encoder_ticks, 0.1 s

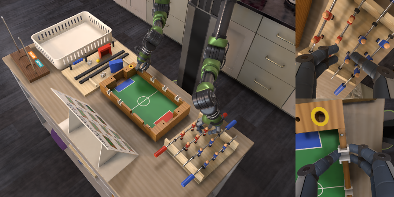R joints -38 -4 107 -29 -77 -145, 424 -39 945, -4 -15 -99, -100 2 4, 14, tips 0 -16 145, 12 15 146, -12 14 147. L joints 28 28 78 -36 -103 -104, 537 524 1021, -1 -10 -99, -41 91 -9, 23, tips 0 21 145, 12 -20 147, -12 -20 147. Torso joints 763. Base. Camera 1176 780 2056, -43 -44 -78, -72 69 1
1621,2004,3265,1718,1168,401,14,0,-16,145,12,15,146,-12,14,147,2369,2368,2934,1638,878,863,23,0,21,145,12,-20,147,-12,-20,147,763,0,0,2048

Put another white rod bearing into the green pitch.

1620,2003,3252,1716,1180,409,0,0,-2,139,12,4,142,-12,1,141,2369,2368,2934,1638,878,863,24,0,21,146,12,-20,147,-12,-20,147,763,0,0,2048
